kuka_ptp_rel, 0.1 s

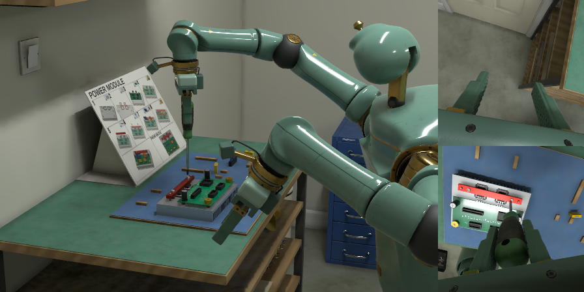R joints 143 30 -120 61 -100 120 -27, 633 -287 227, -2 -1 -100, 18 -98 1, 33. L joints 130 83 -89 126 -121 94 5, 516 348 182, 54 -11 -83, -21 -98 -1, 60. Torso joints 161. Camera 491 1568 702, 3 -96 -29, -100 -3 1

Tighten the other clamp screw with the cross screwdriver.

R: PTP_REL {A1 0.21, A2 -0.07, A3 -0.32, A4 0.31, A5 0.34, A6 -0.53, A7 -12.11}
R: GRIP(19.7)
L: PTP_REL {A1 -0.03, A2 0.00, A3 -0.02, A4 -0.05, A5 0.01, A6 -0.04, A7 -0.02}
